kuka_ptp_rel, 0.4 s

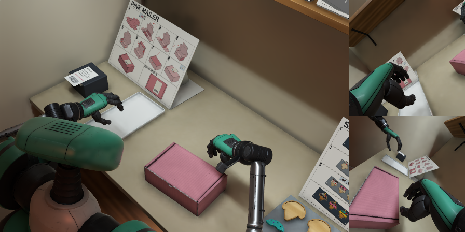R joints 67 37 -36 95 90 -74 -35, 574 -78 147, 7 27 -96, 27 92 28, 26, tips 15 27 124, 21 68 125, 4 67 125, -12 68 122, -28 70 110. L joints 148 119 -137 140 41 -32 32, 499 312 150, 58 -11 -81, -80 14 -59, 46, tips 15 -16 124, 21 -77 125, 4 -78 126, -13 -78 121, -27 -79 109. Torso joints 151. Base. Camera -252 -645 1250, 55 49 -68, 67 -74 0

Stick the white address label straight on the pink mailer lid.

R: PTP_REL {A1 -0.41, A2 -0.02, A3 -0.16, A4 0.16, A5 -0.21, A6 0.32, A7 -0.04}
L: PTP_REL {A1 -6.67, A2 1.13, A3 5.06, A4 -2.53, A5 3.71, A6 6.78, A7 -3.90}
L: GRIP(44.3)
L: SET_thumb({thumb_x -0.1, thumb_y -2.0, thumb_z 0.0})
L: SET_index({index_x 0.0, index_y 1.0, index_z 0.0})
L: SET_ring({ring_x 0.0, ring_y 1.1, ring_z 0.0})
L: SET_little({little_x 0.0, little_y 1.1, little_z 0.0})
SET_torso({t1 1.5})
